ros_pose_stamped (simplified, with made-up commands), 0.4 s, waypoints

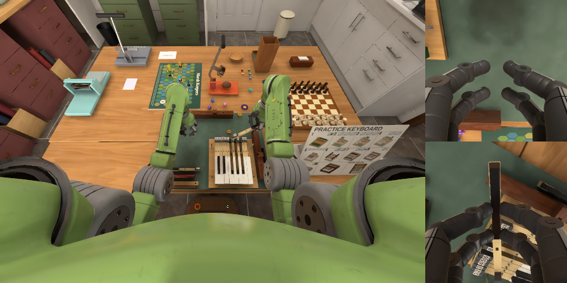R 502 -225 944, 2 1 -100, -89 -45 -2, 4, tips 18 -10 146, 18 10 146, -18 10 146, -18 -10 146. L 474 128 928, 0 0 -100, -1 100 0, 14, tips 18 15 147, 18 -15 147, -18 -15 147, -18 15 147. Base. Head 0 63. Camera 96 0 1559, 45 0 -89, 0 -100 0
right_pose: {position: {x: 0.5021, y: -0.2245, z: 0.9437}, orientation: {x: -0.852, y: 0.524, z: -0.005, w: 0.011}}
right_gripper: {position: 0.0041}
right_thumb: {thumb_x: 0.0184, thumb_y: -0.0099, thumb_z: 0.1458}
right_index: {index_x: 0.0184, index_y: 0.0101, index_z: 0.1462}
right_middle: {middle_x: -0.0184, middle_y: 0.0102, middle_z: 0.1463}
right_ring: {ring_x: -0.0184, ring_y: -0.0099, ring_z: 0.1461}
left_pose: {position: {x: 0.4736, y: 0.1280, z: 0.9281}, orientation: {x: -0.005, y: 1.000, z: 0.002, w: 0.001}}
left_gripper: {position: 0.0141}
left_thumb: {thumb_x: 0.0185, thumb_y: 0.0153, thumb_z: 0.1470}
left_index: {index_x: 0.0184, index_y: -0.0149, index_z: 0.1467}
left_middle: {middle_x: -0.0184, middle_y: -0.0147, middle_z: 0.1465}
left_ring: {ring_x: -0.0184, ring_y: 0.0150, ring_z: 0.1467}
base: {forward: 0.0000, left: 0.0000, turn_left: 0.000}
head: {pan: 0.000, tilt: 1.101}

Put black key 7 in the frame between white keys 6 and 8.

right_pose: {position: {x: 0.4585, y: -0.1916, z: 0.9435}, orientation: {x: -0.681, y: 0.732, z: -0.001, w: 0.015}}
right_gripper: {position: 0.0000}
right_thumb: {thumb_x: 0.0184, thumb_y: 0.0055, thumb_z: 0.1376}
right_index: {index_x: 0.0184, index_y: -0.0138, index_z: 0.1334}
right_middle: {middle_x: -0.0184, middle_y: -0.0131, middle_z: 0.1337}
right_ring: {ring_x: -0.0184, ring_y: 0.0132, ring_z: 0.1340}
left_pose: {position: {x: 0.4737, y: 0.1278, z: 0.9281}, orientation: {x: -0.005, y: 1.000, z: 0.002, w: 0.002}}
left_gripper: {position: 0.0143}
left_thumb: {thumb_x: 0.0185, thumb_y: 0.0148, thumb_z: 0.1465}
left_index: {index_x: 0.0184, index_y: -0.0152, index_z: 0.1468}
left_middle: {middle_x: -0.0184, middle_y: -0.0148, middle_z: 0.1465}
left_ring: {ring_x: -0.0184, ring_y: 0.0146, ring_z: 0.1467}
base: {forward: -0.0001, left: 0.0001, turn_left: 0.000}
head: {pan: 0.000, tilt: 1.098}
